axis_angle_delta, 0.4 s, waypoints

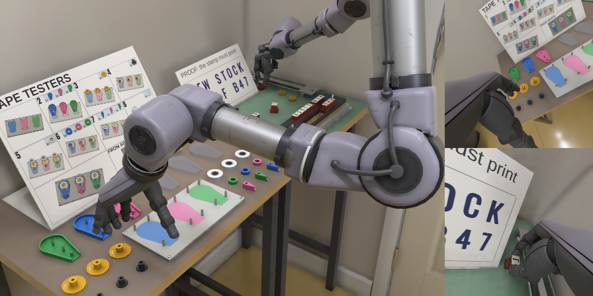R 412 -610 31, 5 4 -100, 69 -72 1, 6, tips 15 31 125, 22 60 127, 5 44 74, -11 40 66, -27 38 59. L 338 334 167, -19 1 -98, -96 21 19, 96, tips 15 12 123, 26 -105 124, 5 -106 125, -16 -106 122, -40 -102 103. Base. Camera -23 907 708, 31 -80 -51, -94 -35 -2

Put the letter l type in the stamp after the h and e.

right position: 0.0 0.0 1.2; rotation: -0.72 0.51 -0.47 0.1; gripper: 0.0; thumb: 0.2 1.3 -0.5; index: -0.1 -1.2 -0.5; middle: 0.0 0.0 -0.4; ring: 0.0 0.0 -0.3; little: 0.0 0.0 -0.3
left position: 0.0 0.0 0.0
base: 0.0 0.0 0.0
